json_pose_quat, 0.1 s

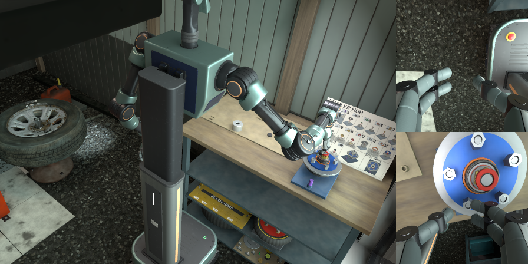R 428 -505 1026, -1 0 -100, -16 -99 0, 24, tips 0 -21 145, 12 20 147, -12 20 147. L 104 330 659, -2 12 -99, -8 -99 -12, 30, tips 0 24 145, 12 -23 147, -12 -23 147. Base. Camera -889 -731 2028, 64 45 -62, 61 -79 6
{"right": {"position": [0.428, -0.505, 1.026], "rotation": [0.001, -0.997, 0.082, 0.005], "gripper": 0.024, "thumb": [0.000, -0.021, 0.145], "index": [0.012, 0.020, 0.147], "middle": [-0.012, 0.020, 0.147]}, "left": {"position": [0.104, 0.330, 0.659], "rotation": [0.061, -0.997, 0.041, 0.011], "gripper": 0.030, "thumb": [0.000, 0.024, 0.145], "index": [0.012, -0.023, 0.147], "middle": [-0.012, -0.023, 0.147]}, "base": [0.000, 0.000, 0.000]}

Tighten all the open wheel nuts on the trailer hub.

{"right": {"position": [0.431, -0.502, 1.025], "rotation": [0.003, -0.998, -0.066, 0.002], "middle": [-0.012, 0.020, 0.146]}, "left": {"thumb": [0.000, 0.024, 0.146]}}
